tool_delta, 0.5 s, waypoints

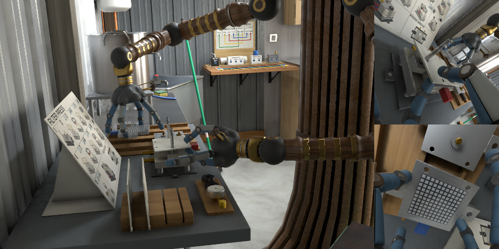R -230 402 1508, 10 100 -3, -28 0 -96, 123, tips 0 -72 179, 118 0 176, -1 71 179, -116 0 177. L -9 388 1219, -85 7 53, -10 -99 -3, 14, tips 0 17 179, 146 0 158, 0 -17 180, -146 0 158. Base. Camera 484, -1 25 97, 100 4 0

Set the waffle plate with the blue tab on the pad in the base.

R531509432502499455485t500526496i499500500m501464492r500500500 L525522421521484521501t500500500i500500501m501500500r499500499 B500500500
